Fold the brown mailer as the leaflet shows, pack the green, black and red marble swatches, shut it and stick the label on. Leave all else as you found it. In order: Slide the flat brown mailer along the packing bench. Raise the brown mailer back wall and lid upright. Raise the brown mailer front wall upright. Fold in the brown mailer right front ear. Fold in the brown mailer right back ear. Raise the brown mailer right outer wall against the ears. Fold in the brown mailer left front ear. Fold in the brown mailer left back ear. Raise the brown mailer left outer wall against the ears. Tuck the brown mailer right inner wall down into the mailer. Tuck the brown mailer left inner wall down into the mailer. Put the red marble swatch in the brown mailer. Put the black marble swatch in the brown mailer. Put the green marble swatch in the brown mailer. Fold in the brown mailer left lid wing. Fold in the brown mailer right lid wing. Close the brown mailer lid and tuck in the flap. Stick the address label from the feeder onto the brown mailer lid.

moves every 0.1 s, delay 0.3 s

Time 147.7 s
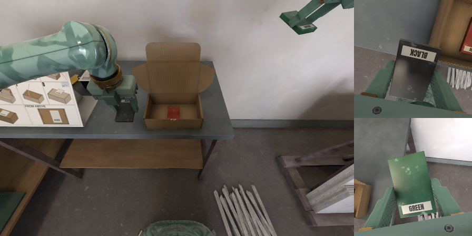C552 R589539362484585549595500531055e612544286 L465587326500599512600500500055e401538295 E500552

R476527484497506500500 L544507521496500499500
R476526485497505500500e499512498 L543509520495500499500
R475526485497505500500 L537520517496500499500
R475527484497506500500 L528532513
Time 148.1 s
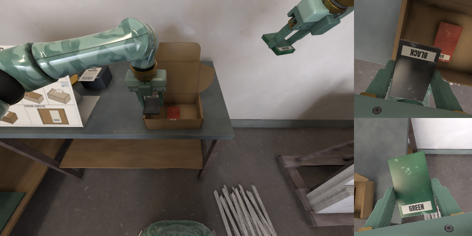C552 R578551355489587547598501522055e615550283 L485590336499600505600501500055e423540304 E500552

R476526484497506499500 L514542507
R475525484497505500500 L504544502
R475525484497505500500 L499532500
R476525485497506499500e492510504 L499516499
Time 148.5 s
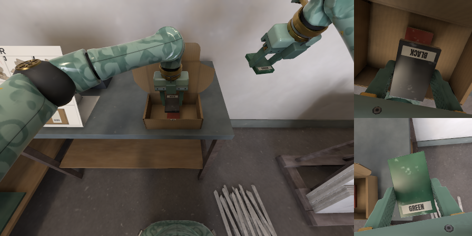C552 R568563349494589544599501513055e614554283 L499601343500600499600500500055e438549305 E500552

R477525485498506499500 L500507499
R477524485498505500500 L499505499500500500521
R486515490498503500500
hold
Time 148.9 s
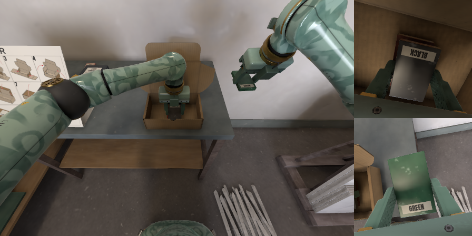C552 R558574343498591541600500505055e611557284 L500613343501600500600499500055e439554304 E500552

hold
hold
hold
hold
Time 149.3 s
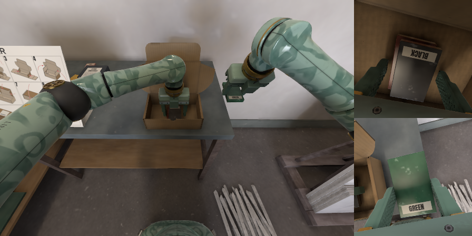C552 R552581340500592539600500500055e609559286 L499614343500600500600500500076e439555304 E500552

hold
hold
L500499499
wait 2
L500476500
L499454500
L495448499
L490452498500501500504
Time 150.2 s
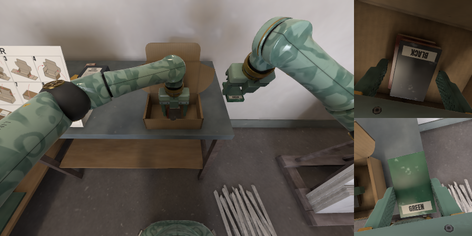C552 R552581340500592539600500500055e609559285 L499610343501600500600499500076e438553304 E500552

L481462499502505499500
R496500499 L473473500504510497500
R478503500 L464478499504513495500e458501492
R459507501499500500500 L456480499504513494500
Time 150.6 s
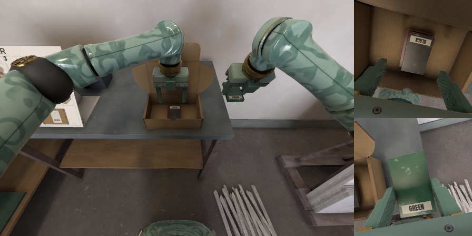C552 R552581340500592539600500500055e609559286 L496592343501600501600499498080e435543306 E500552

R451509502498500500500 L452482499505514495500
R451509502498500500500e460503521 L454482499505514495500
R451509501e458505518 L456481499505514495500
R451509501499500500500e457504515 L458482499505514495500
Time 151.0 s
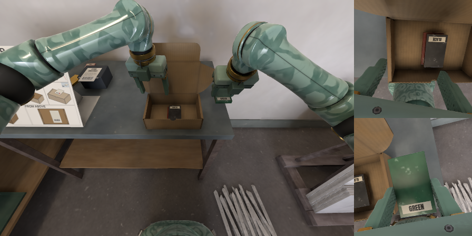C552 R537584340500593537600500500055e599559293 L477581343510599508597492476080e412541300 E500552

R451509501498500500500 L467486501505514494500
R452511501 L478489503506515494500
R457517502499500501500 L488493505506515494500
R463525501 L493494506506515494500
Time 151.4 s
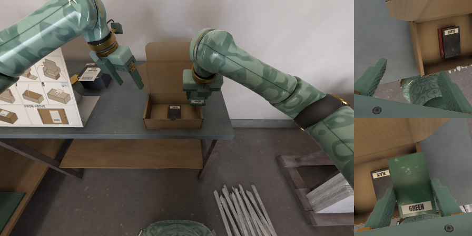C552 R515588341501594534600499500055e579560300 L459573343521597513588487455080e396543292 E500552

R477537500e478527491 L496495508506515495500
R491543500500499500500e491532488 L498495508506515494500
R500531500e499522491 L500495509506515494500
R501516500 L500495511507515494500
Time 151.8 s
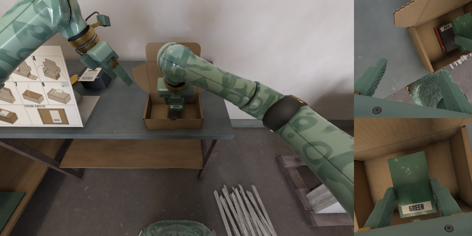C552 R500598342500595533600500499055e567564301 L455571345532594515576484436080e393547289 E500552

R501506499 L502495511507515494500
R501505499500500500520 L503496511506515494500
L504496511506515494500
L503496510507516494500
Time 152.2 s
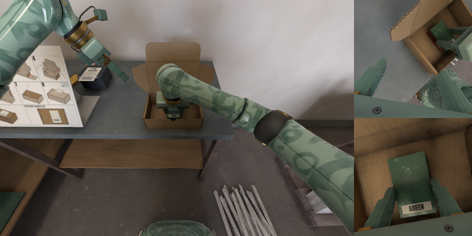C552 R499610342500595533600500500055e564573297 L455568351545588514554486417080e394551289 E500552

L503497509506516494500
L504497509506515494500
L504496509507515494500
L504497509507515494500
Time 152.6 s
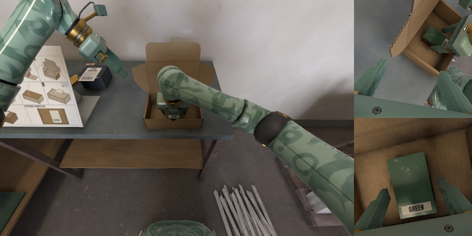C552 R499610342500595532600500500075e564574297 L456567355555583510534489407080e397553291 E500552

L503496508506515494500
L503496508506513495500
L502498505504508497500
hold
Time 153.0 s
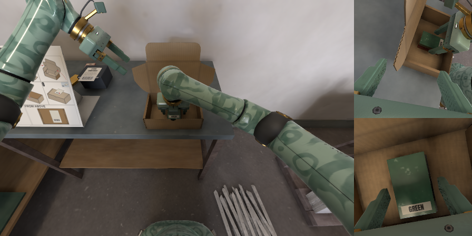C552 R499610342500595532600500500075e564574297 L458566359564577503510496401080e403554294 E500552

hold
R501477499500500500505
R504457499
R512459499501497501500
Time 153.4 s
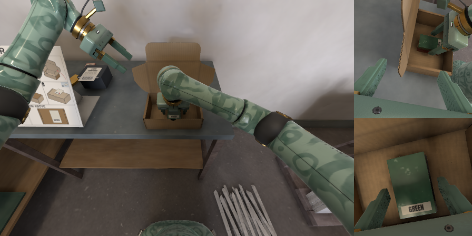C552 R499610342500595532600500500075e564574297 L458565361567574500500500400080e407553297 E500552

R521473499502492502500
R525486500502487503500
R525495500503484503500
R528497500503483503500
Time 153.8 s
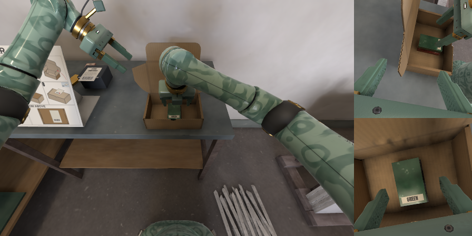C552 R505595342497594534600501506080e570566300 L458565361567574500500500400080e407553297 E500552

R533497500503483503500e535516482
R534498499504483503500
R534498499504483503500
R535497500503483504500
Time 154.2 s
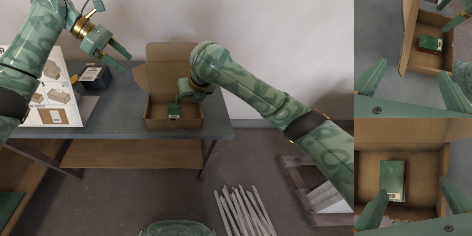C552 R516593342485592536596505528080e582570296 L458565361567574500500500400080e407553297 E500552

R535497499503483504500
R535497499504483503500
R533497499504483503500e523506479
R529497499503482503500e517505482
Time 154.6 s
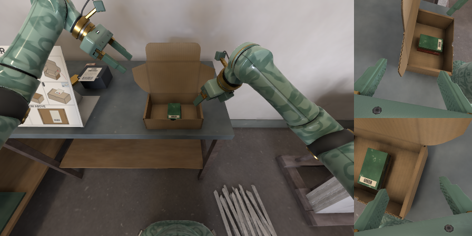C552 R533592342468588534583508555080e601576283 L458565361567574500500500400080e407553297 E500552

R524497499503482503500
R519496501504483503500
R516494503504483504500
R514489507504483503500
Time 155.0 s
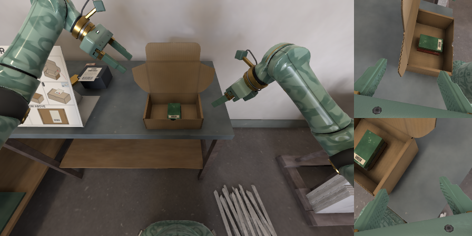C552 R545591342457585529567509574080e608578277 L458565361567574500500500400080e407553297 E500552

R511485512504483503500
R503479518504482503500
R495475522503482503500
R489474523503483503500
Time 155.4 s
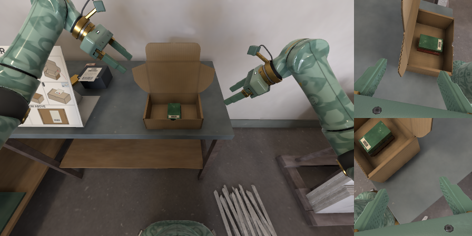C552 R552587344445581521545507589080e610577275 L458565361567574500500500400080e407553297 E500552

R485475523504484503500
R484476522504484503500
R485478520504485503500 L500499499
R491486512503490502500
